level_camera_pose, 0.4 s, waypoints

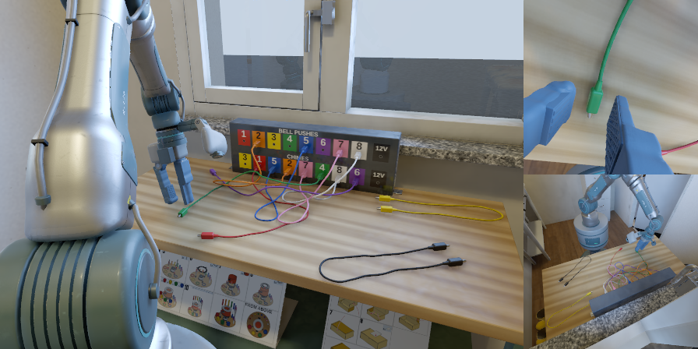R -199 418 813, 17 97 -20, 92 -23 -31, 34. Base. Camera 460, -1 40 91, 100 3 0
R450604453517597480592477469034 B500500500

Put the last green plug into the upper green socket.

R450612453516596479592478468017
